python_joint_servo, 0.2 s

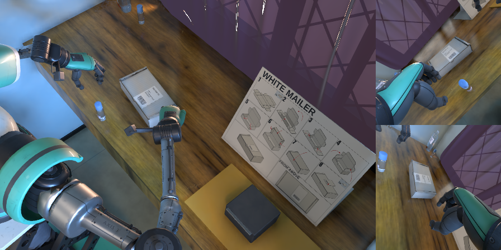R joints 74 89 -75 131 76 -37 9, 450 -227 142, 12 8 -99, 80 59 15, 25, tips 15 19 124, 16 74 126, 6 44 74, -10 41 66, -22 39 60. L joints 43 46 -39 136 42 -87 36, 424 94 145, 0 0 -100, -90 43 0, 46, tips 15 -16 125, 21 -77 126, 4 -77 125, -12 -77 122, -27 -80 110. Torso joints 210. Base. Camera -37 -695 1185, 43 34 -84, 62 -78 0
right.servo_j([1.299, 1.550, -1.317, 2.278, 1.319, -0.651, 0.165])
right.gripper.move(0.025)
right.move_thumb(0.015, 0.019, 0.124)
right.move_index(0.016, 0.074, 0.126)
right.move_middle(0.006, 0.044, 0.074)
right.move_ring(-0.010, 0.041, 0.066)
right.move_little(-0.022, 0.039, 0.060)
left.servo_j([0.742, 0.798, -0.688, 2.371, 0.728, -1.525, 0.632])
left.gripper.move(0.046)
left.move_thumb(0.015, -0.016, 0.125)
left.move_index(0.021, -0.077, 0.126)
left.move_middle(0.004, -0.077, 0.125)
left.move_ring(-0.012, -0.077, 0.122)
left.move_little(-0.027, -0.080, 0.110)
torso.move(0.210)
base.move(0.000, 0.000, 0.000)

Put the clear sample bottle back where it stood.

right.servo_j([1.299, 1.551, -1.317, 2.277, 1.320, -0.651, 0.164])
right.move_index(0.015, 0.074, 0.126)
right.move_middle(0.006, 0.043, 0.074)
right.move_little(-0.021, 0.039, 0.059)
left.servo_j([0.728, 0.857, -0.625, 2.349, 0.797, -1.484, 0.580])
left.move_thumb(0.016, -0.016, 0.124)
left.move_middle(0.004, -0.078, 0.125)
left.move_ring(-0.012, -0.078, 0.122)
